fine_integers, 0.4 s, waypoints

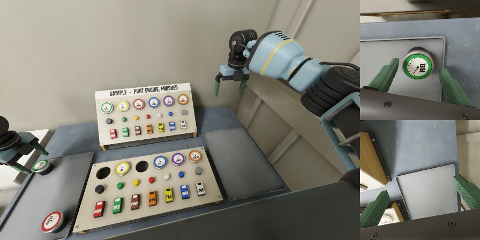R 605 -343 1090, 1 0 -100, -1 -100 0, 110. L 508 499 928, 0 -1 -100, 96 -28 0, 70. Base. Head -11 44. Camera 119 -16 1428, 71 -14 -69, -20 -98 0
60483,-34253,109050,31403,-221,90,10992,50811,49948,92818,25122,18762,-134,7049,0,0,0,-1996,7624

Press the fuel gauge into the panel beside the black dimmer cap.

60477,-34244,109043,31402,-222,87,10992,50416,49617,92520,25124,18763,-122,7049,1,4,0,-1997,7612
